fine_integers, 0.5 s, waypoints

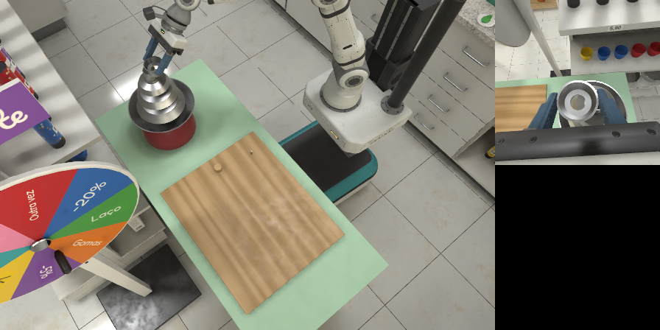R 683 -227 393, 67 6 -74, 8 -100 0, 56. Base. Camera 863 546 1274, -24 -36 -90, -83 55 0
68267,-22725,39326,-28943,-1138,-11267,5636,0,0,0

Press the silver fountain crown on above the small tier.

69413,-26052,38002,-29112,-612,-11313,4417,18,-6,-6
